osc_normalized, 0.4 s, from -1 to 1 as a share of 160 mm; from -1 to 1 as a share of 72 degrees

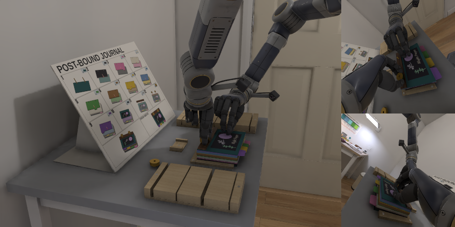R 398 -37 55, 12 71 -70, 13 69 72, 11, tips 15 35 123, 24 61 125, 6 61 126, -10 40 66, -21 39 60. L 447 36 57, 0 0 -100, -18 98 0, 17, tips 15 -30 124, 24 -61 126, 6 -63 125, -10 -43 56, -22 -42 51. Base. Camera 281 813 414, 30 -89 -34, -95 -31 -3

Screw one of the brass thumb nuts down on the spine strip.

[0.000, 0.000, 0.000, 0.000, 0.000, 0.000, 0.08, 0.000, 0.000, 0.000, 0.000, 0.000, 0.000, 0.000, 0.000, 0.000, 0.000, 0.000, 0.000, 0.000, 0.000, 0.000, 0.003, -0.007, 0.000, -0.002, 0.001, -0.413, 0.95, 0.000, 0.000, 0.000, 0.000, 0.000, 0.000, 0.000, 0.000, 0.000, 0.000, 0.000, 0.000, 0.000, 0.000, 0.000, 0.000, 0.000, 0.000]
